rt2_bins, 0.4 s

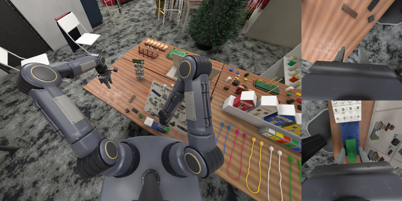R 287 -88 56, 0 0 -100, 91 -40 0, 42. L 560 316 235, -1 0 -100, -100 5 1, 42. Base. Head 0 58. Camera 43 1 835, 53 0 -85, 0 -100 0

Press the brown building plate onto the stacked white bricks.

0 151 116 175 128 128 142 157 130 112 136 128 128 117 38 128 128 128 128 128
